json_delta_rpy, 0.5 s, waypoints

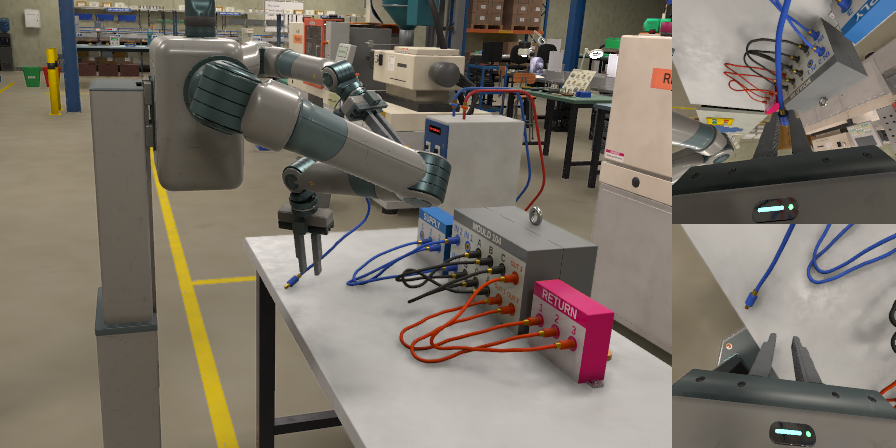R 329 112 947, 16 18 -97, 78 -63 1, 29. L 564 159 1243, 44 -63 -64, 82 58 0, 17. Base. Camera -99 -1466 1544, 29 92 -28, 96 -29 3

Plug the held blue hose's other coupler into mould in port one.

{"right": {"position": {"x": -0.3, "y": 4.2, "z": -3.0}, "rotation": {"roll": 0.8, "pitch": -0.2, "yaw": -0.2}}, "left": {"position": {"x": -0.2, "y": -1.5, "z": 0.3}, "rotation": {"roll": 0.1, "pitch": 0.1, "yaw": 0.0}, "grip": 0.00}, "base": {"forward": -0.3, "left": 0.0, "turn_left": 0.0}}
